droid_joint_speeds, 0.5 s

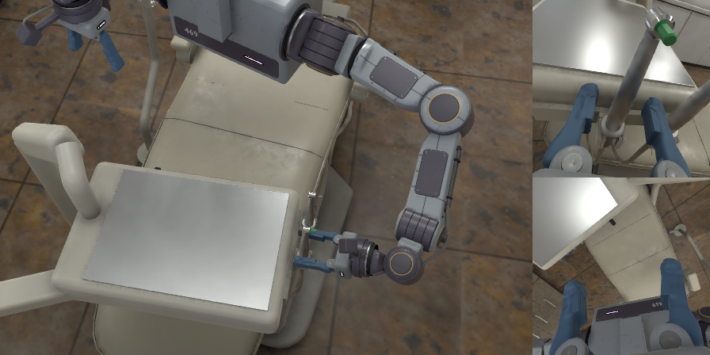R joints 158 -5 30 57 -31 -104 60, 366 -38 1201, 0 0 -100, 0 -100 0, 72. L joints 137 82 11 83 -7 -77 69, 364 364 907, 21 -94 -25, -98 -22 0, 43. Torso joints 393. Base. Camera 780 551 1880, -44 -29 -85, -52 85 -2

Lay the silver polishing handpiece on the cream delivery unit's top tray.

[0.00, 0.00, 0.00, 0.00, 0.00, 0.00, 0.00, 0.00, 0.02, 0.00, -0.02, 0.01, 0.01, 0.01, 0.00, 0.99, 0.000, 0.000, 0.000, 0.000]
